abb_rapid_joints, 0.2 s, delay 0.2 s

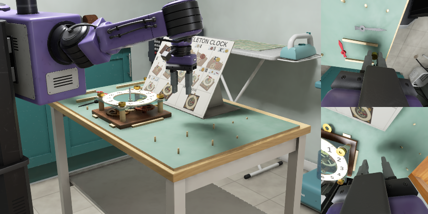R joints 128 65 49 119 -51 -94 57, 438 -280 131, 0 0 -100, 32 -95 0, 40. L joints 115 69 60 136 -59 -96 -8, 360 224 102, 0 1 -100, -98 20 0, 18. Torso joints 753. Base. Camera -593 -1187 501, 68 67 -30, 69 -72 -2
T_ROB_R: MoveAbsJ [128.3,65.3,49.2,118.9,-50.8,-94.1,56.7], vmax, fine, tool0;
T_ROB_R: g_MoveTo 40.3;
T_ROB_L: MoveAbsJ [115.5,68.8,60.0,136.1,-59.4,-95.6,-7.6], vmax, fine, tool0;
T_ROB_L: g_MoveTo 17.6;
Set_torso [753.4];
Set_base [0.0,0.0,0.0];

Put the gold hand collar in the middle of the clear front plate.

T_ROB_L: MoveAbsJ [115.2,41.2,67.9,127.4,-51.5,-89.1,6.0], vmax, fine, tool0;
T_ROB_L: g_MoveTo 0.0;
